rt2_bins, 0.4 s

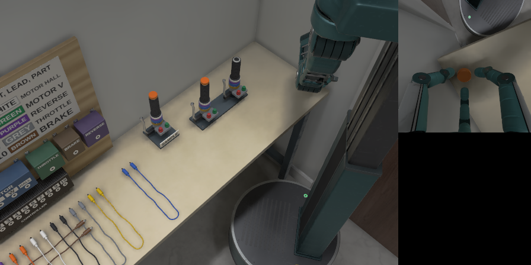R 21 -412 40, 0 0 -100, 100 10 0, 46, tips 0 -31 153, 27 16 152, -27 16 152. Base. Camera 210 829 1338, 15 -55 -82, -97 -24 -1

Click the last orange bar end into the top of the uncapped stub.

0 128 127 116 128 128 128 205 128 137 128 121 124 128 135 124 128 128 128 128
